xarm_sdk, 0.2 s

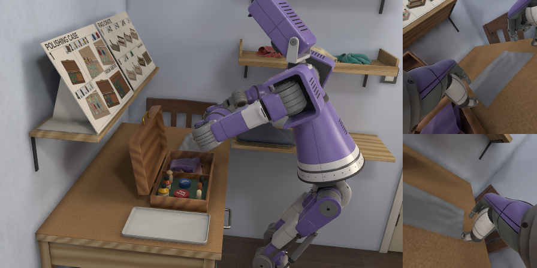R 508 -279 73, 21 0 -98, 98 -2 21, 26, tips 15 18 124, 15 75 125, 6 43 74, -10 40 66. L 467 -61 84, 24 -3 -97, -96 14 -24, 26, tips 15 -19 125, 15 -75 126, 6 -43 75, -10 -40 66. Base. Camera -147 1474 826, 34 -85 -39, -92 -39 5
right.set_servo_cartesian([507.6, -278.7, 73.0, 168.1, 0.0, 88.9])
right.set_gripper_position(233)
right.move_thumb(15.0, 18.2, 124.2)
right.move_index(15.3, 75.4, 125.4)
right.move_middle(6.1, 43.5, 74.3)
right.move_ring(-9.9, 40.4, 65.7)
left.set_servo_cartesian([466.7, -61.5, 84.2, -166.2, 0.1, -98.1])
left.set_gripper_position(226)
left.move_thumb(14.9, -18.7, 124.5)
left.move_index(15.4, -75.1, 125.6)
left.move_middle(6.4, -43.3, 74.6)
left.move_ring(-9.9, -40.1, 66.0)
base.move(0.0, 0.0, 0.0)

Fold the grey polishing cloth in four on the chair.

right.set_servo_cartesian([509.6, -278.2, 73.0, 168.6, -0.1, 86.4])
right.set_gripper_position(231)
right.move_thumb(15.6, 18.2, 124.2)
right.move_middle(6.0, 43.1, 74.3)
right.move_ring(-10.0, 40.8, 64.9)
left.set_servo_cartesian([465.4, -57.3, 88.2, -166.2, 0.1, -99.1])
left.set_gripper_position(227)
left.move_thumb(15.0, -18.4, 124.5)
left.move_middle(6.4, -43.2, 74.6)
left.move_ring(-9.9, -40.5, 66.3)
base.move(0.0, -0.1, 0.0)
